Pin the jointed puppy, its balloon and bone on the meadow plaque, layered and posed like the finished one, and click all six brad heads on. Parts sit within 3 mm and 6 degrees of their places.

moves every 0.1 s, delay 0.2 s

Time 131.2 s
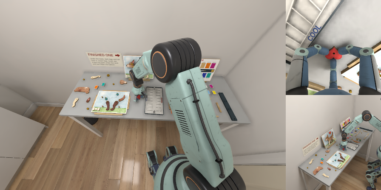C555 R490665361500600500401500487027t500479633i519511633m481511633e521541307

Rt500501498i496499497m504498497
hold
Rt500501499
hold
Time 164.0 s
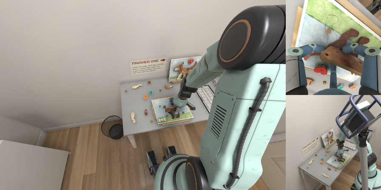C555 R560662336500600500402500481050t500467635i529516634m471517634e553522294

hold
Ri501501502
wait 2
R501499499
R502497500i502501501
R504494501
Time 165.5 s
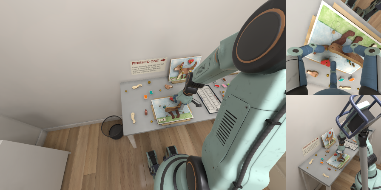C555 R564650335500600500402500482051t500467635i529517635m471517634e553516285

R496489499500511500500
R496493498500513500500
R496498499500516500500
R495501499500518500500
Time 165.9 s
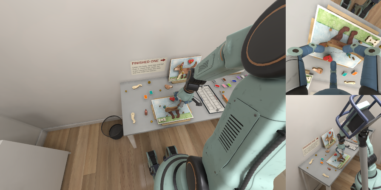C555 R563644335500600500400500496051t500467635i529517635m471517634e552514280

R495501498500519500500
R495500498500518501500
R495500498500518501500
R495501498500518500500
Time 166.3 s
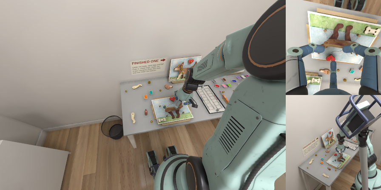C555 R561643334501600500402500522051t500467635i529517635m471517634e551513279

R495501498500518500500
R495500498500518500500
R496500498500518500500
R496500499500518500500
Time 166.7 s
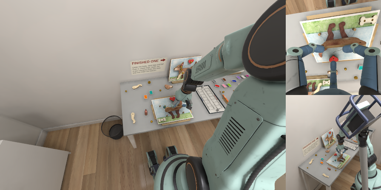C555 R558643334500600500412500548051t500467635i529517635m471517634e551513278

R495500499500518500500
R495500498500518500500
R495500498500518500500
R495501498500518501500
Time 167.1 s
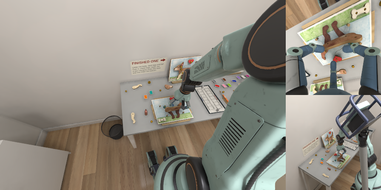C555 R556643333500600500428500570051t500467635i529517635m471517634e550513278

R495501498500519501500
R495501498500519500500
R495500498500518500500
R495500498500518500500
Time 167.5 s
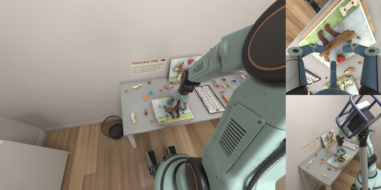C555 R554644332500600500451500587051t500467635i529517635m471517634e549512277

R496500498500516500500
R498500499500510500500
hold
hold
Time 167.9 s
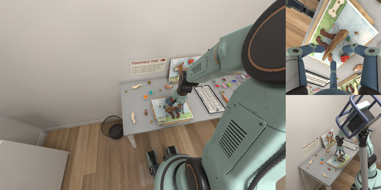C555 R552644331500600500473500596051t500467635i529517635m471517634e549512277

R499508500t500505498i496497498m504498498
R498515501
R499517501t500504498
R500516500i496498499m504497499
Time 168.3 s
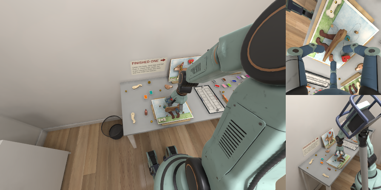C555 R552645331500600500478500598050t500467635i529517634m472516634e549513278

R500513500i496498500m503498500
R500511500
Ri497498499m503498499
Rt500502499i496498498m504498498
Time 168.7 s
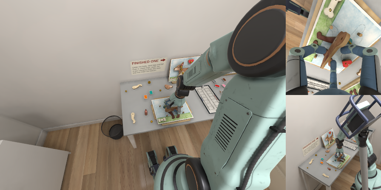C555 R552652331500600500478500598039t500471633i524514633m476514632e549516284

Ri498499499m501499499
R500500500499500500500t500503499i498499499m502499499
Rt500502501i502501501m498501501
hold
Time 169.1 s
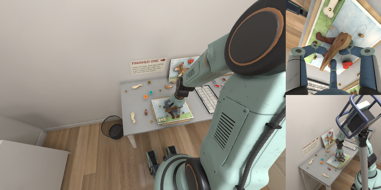C555 R552653331500600500478500598033t500473632i520512632m480512631e549516285

Rt500504501i497498501m503498501
Rt500505500m503498501
Rt500505500m504498501
Rt500504500i496498500m504498500
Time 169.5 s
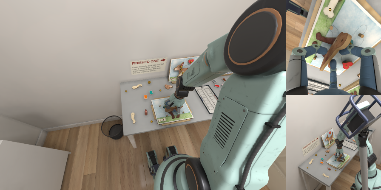C555 R552653331500600499478501598033t500475633i521512632m479512632e549516285

Rt500503500i496498500m504498500
Rt500503500i496498500m505497500
Rt500504500i496497500m504498500
Rt500504500i496497500m504497500
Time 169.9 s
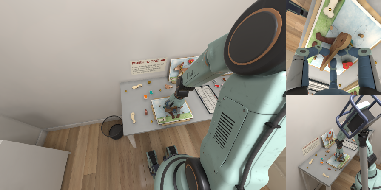C555 R552653331500600500478501598022t500481633i516509633m484509633e549516285

Rt500504500i496497500m505497500
Rt500504500i495498500
Rt500499500i495497500m501500500
Ri495497499
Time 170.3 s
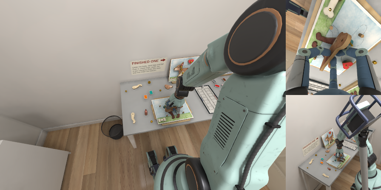C555 R552653331500600500478501598012t500485633i512507633m488507633e549516285

Ri495496499m499500499
Rt500502499i499498499m501499499
Rt500505497i498498497m504497497
Rt500506497i497497496m506497497
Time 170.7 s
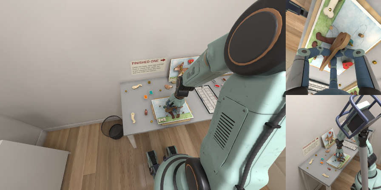C555 R552653331500600500478501598009t500483633i508505633m490507633e549516285

Rm505497497
Rm503497498
hold
Ri497496497m501497499
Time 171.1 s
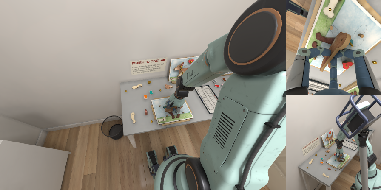C555 R552653331500600500478501598006t500485632i506505632m492506631e549516285

hold
hold
R500497500
R500493500
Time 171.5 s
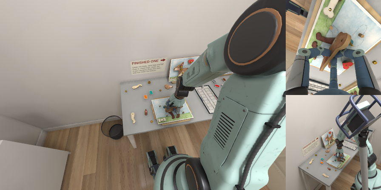C555 R552653331500600500478501598006t500485632i506505632m492505632e549516285

R500485500
R498479500
R492478502499497499500
R484482504497493497500
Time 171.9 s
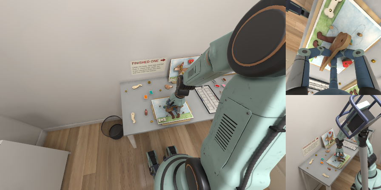C555 R552651331500600499478501598006t500485632i506505632m492505632e549515282

R478490507495490494500
R474499508493488493500i498495497
R472503508493487493500
R472504508493486493500
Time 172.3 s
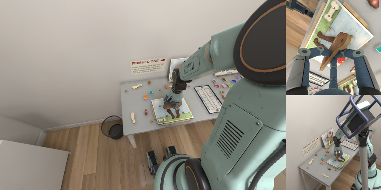C555 R546642333505600496470506595006t500485632i506505632m492505632e546513279

R472503507493486492500
R473503507493487493500
R473504507493486493500
R473504508493486493500
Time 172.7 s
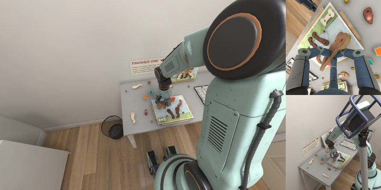C555 R534644336519597488453520586006t500485632i507505632m492505632e539518287

R472503508493487493500
R472503507493487493500
R472504507493486493500
R473504507494486493500
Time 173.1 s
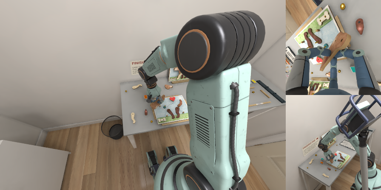C555 R524645338531594483441533574006t500485632i507505632m492505632e530525294

R472503507494486492500
R472503507493487492500
R472504507493487493500
R473504507493487493500
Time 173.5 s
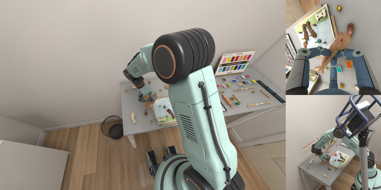C555 R510646342547587482431548554006t500485632i507505632m492505632e519534299

R473504506493486493500
R473504507494486493500
R472504507494486492500
R473504507494487492500
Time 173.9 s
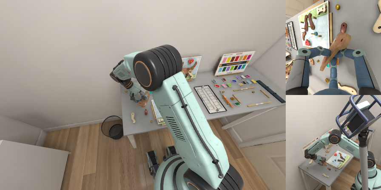C555 R498648345559579484428561533006t500485632i507505632m492505632e507545303

R478508505495491495500
R485512503497494497500
R488514503498496498500
R489515503499497498500i498495498m500496499
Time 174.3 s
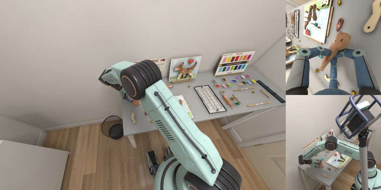C555 R488650347570571488431570515006t500485632i507505632m492505632e497557304

R493518502499498499500
R497520501
R500513500
hold
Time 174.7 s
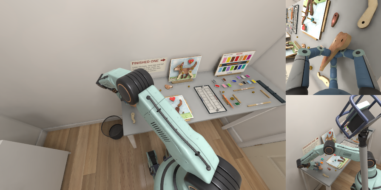C555 R483657348572569490432573510006t500485633i506505633m492505632e493566305

hold
hold
R500503500
R500505500
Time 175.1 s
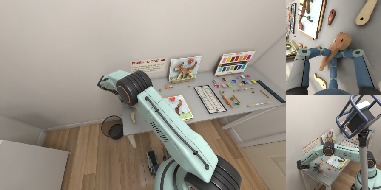C555 R483660349572569490432573510006t500485633i506505633m492505632e492568306

R500505500
R500503500
hold
hold
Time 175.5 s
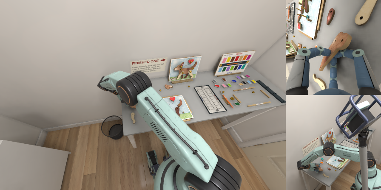C555 R483661348572569490432573510006t500485633i506505633m492505632e492569306

Rt500503498i499497498m501497499
Rt500501499i500499499m500499499
Rt500499500i501501500m499501500
Rt500497500i503502500m497502500
Rt500495500i505502500m495503500
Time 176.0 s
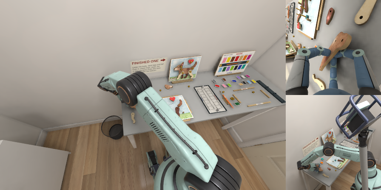C555 R483662348572569490432573510006t500484633i506505633m492505632e492569306

Rt500489500i515507500m488506501
Rt500493500i512506500m490505501
Rt500498500i509504500
Ri503501500
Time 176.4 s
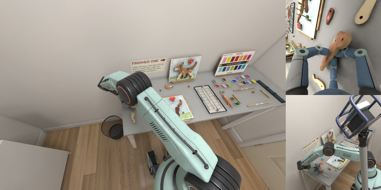C555 R483662348572569490432573510017t500479633i512508633m487508632e492569306

hold
hold
hold
hold
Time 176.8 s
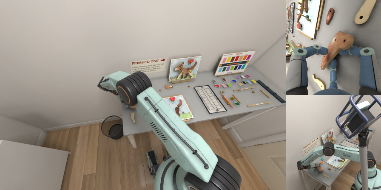C555 R483662348572569490432573510030t500477633i520512633m480512633e492569306

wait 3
R499500500
R498500501
R497500501
R494500501
R492500501
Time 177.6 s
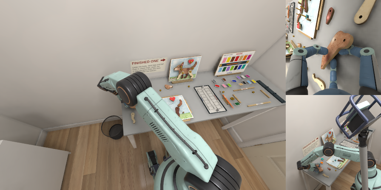C555 R483662349572569490432573510030t500477633i520512633m480512633e492570306

R491500501
R491500501
R491500502
R491501502
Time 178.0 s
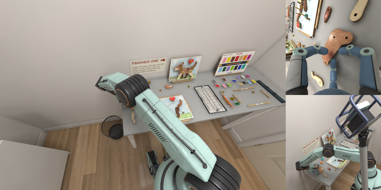C555 R480662349572569490432573510030t500477633i520512633m480512633e490572306

R492500501
R494499501
R494499501
R495499501
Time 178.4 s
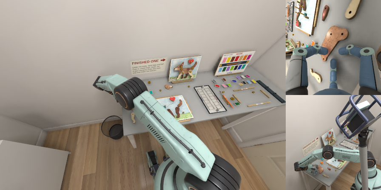C555 R476662350572569490432573510030t500477633i520512633m480512633e488576306

R497499501
hold
hold
R500489500t500495500i505503500m495503500
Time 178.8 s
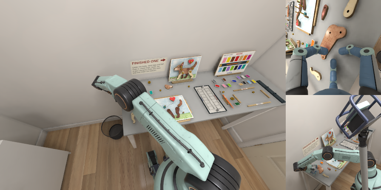C555 R474661350572569490432573510030t500477633i520512633m480512633e488578305

R500480500500499500500t500489503i514508508m486508508
R503480501498493503500t500486508
R506485501495488505500t500488508
R507488502494486507500
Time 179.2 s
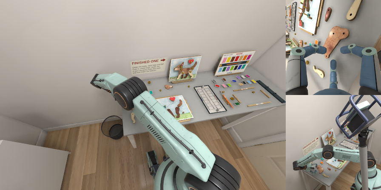C555 R474656350572569492431572508046t500470634i527516637m472516637e488575305

R506489503495485507500
R506493502495485507500t500497501
R505498501494485507500t500500499
R505500502494485507500t500502498
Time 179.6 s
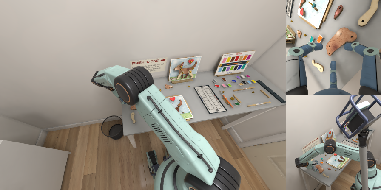C555 R476651352565576501425565487062t500461641i534519641m466520641e492561302

R505501502494485508500t500502499
R506501502494485508500t500500501
R506500502495485507500t500499501
R505500502495485507500
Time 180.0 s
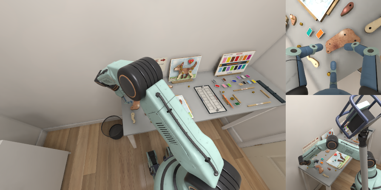C555 R478651352557582507424555466061t500462640i534520641m466520641e498551300

R505500502494485507500
R506501502494485508500
R506501502495485508500
R505500502495485507500
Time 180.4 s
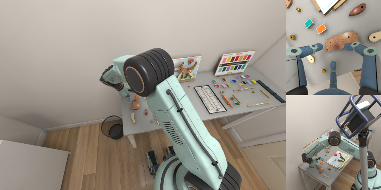C555 R480652354544589512430542442062t500461641i534520641m466520641e503544299

R505500502494485507500
R506501502494485507500
R506500503495485507500
R506501503494485508500
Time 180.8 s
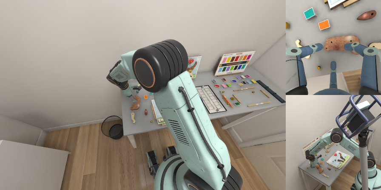C555 R482652355531594512441529424062t500461641i534520641m466520641e509538298

R505501502494485508500
R505501503495485507500
R505500503495485507500
R505501502494485507500
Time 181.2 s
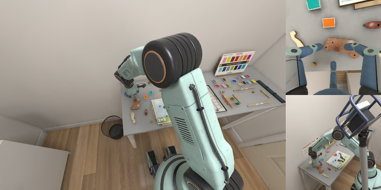C555 R484653356517598510458517411062t500461641i534520641m466520641e515534298

R506501502494485507500
R505501503494485508500
R505501503495486507500
R503500502497491504500
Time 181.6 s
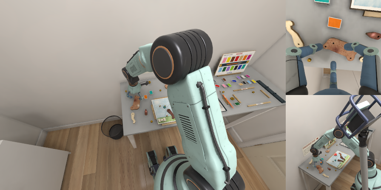C555 R486653357505600504478505403062t500461641i534520641m466520641e520533299

hold
R500500500
hold
R500502500
R500511500
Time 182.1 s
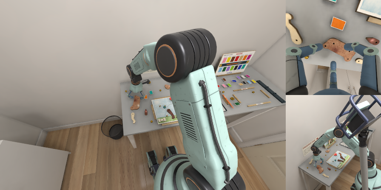C555 R487653357500600500489500401062t500461641i534520641m466520641e522533300

R500520501
R500522502
R500520501
R500515500500499500500
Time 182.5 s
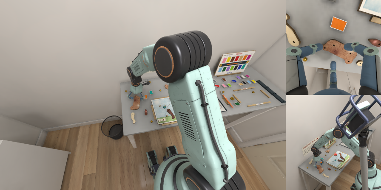C555 R487658357500600500489500401062t500461641i534520641m466520641e521535303

R500510500
R500505500500500500500
hold
hold
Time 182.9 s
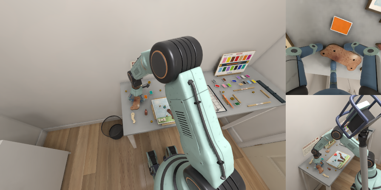C555 R487665358500600500490500401062t500461641i534520641m466520641e520539305

Rt500504496i496497494m504497494
Rt500505494
Ri496498494m504497494
Ri495498496m504498496
Ri499500500m501500500
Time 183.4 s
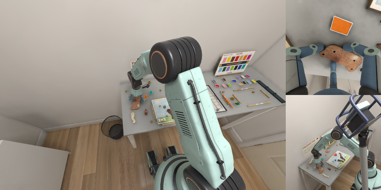C555 R487665358500600500489500401055t500464638i531517637m469517637e520539305

Rt500501499
Rt500501502i497499499m504499499
Rt500499504i495498498m505498498
hold
